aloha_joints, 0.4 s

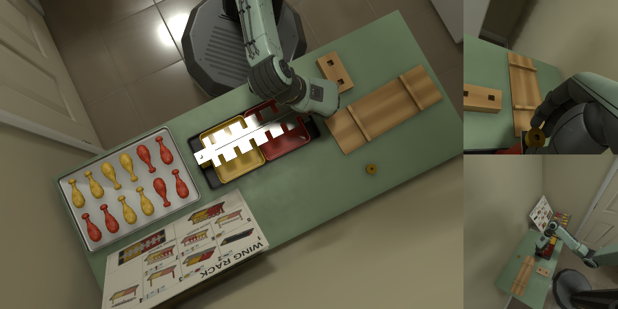R joints -25 9 103 37 -101 -67, 422 301 1016, 0 0 -100, -23 97 0, 24, tips 19 34 149, 31 78 150, 8 76 150, -13 49 80. Torso joints 833. Base. Camera 720 199 2028, -11 -5 -99, -31 95 -1
[-0.445, 0.157, 1.801, 0.640, -1.758, -1.167, 0.21, 0.019, 0.034, 0.149, 0.031, 0.078, 0.150, 0.008, 0.076, 0.150, -0.013, 0.049, 0.080, 0.833, 0.000, 0.000, 0.000]

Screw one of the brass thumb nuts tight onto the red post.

[-0.511, 0.001, 1.990, 0.408, -1.486, -0.644, 0.06, 0.021, 0.044, 0.146, 0.030, 0.072, 0.149, 0.008, 0.071, 0.149, -0.013, 0.049, 0.074, 0.833, 0.000, 0.000, 0.000]
